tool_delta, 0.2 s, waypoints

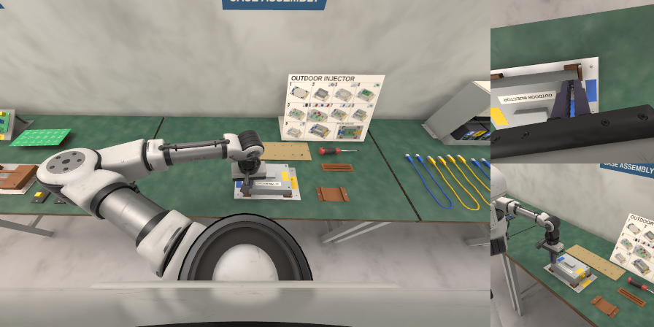R 11 557 291, -1 100 -1, -100 -1 -8, 8. Base. Head 0 55. Camera 628, 0 82 57, 100 0 0

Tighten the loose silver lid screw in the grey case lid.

R500500500501500559498 E500500
